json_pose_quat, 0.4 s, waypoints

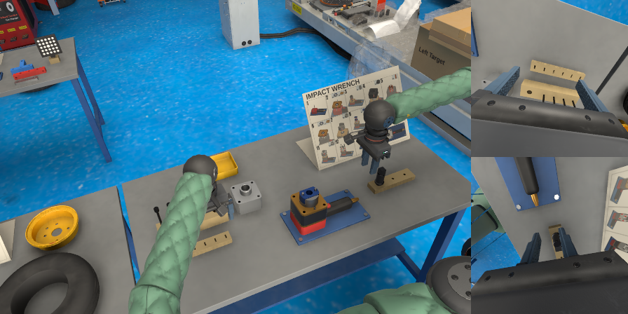R 581 -103 143, -1 0 -100, 98 -19 -1, 35. L 662 447 172, 0 0 -100, 16 99 0, 110. Camera 3 675 1035, 66 -33 -67, -52 -85 -9
{"right": {"position": [0.581, -0.103, 0.143], "rotation": [0.003, -0.771, -0.636, 0.002], "gripper": 0.035}, "left": {"position": [0.662, 0.447, 0.172], "rotation": [0.001, 0.078, 0.997, -0.001], "gripper": 0.110}}

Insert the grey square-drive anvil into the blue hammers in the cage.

{"right": {"position": [0.576, -0.169, 0.124], "rotation": [0.002, -0.772, -0.636, 0.004]}, "left": {"position": [0.662, 0.448, 0.172]}}
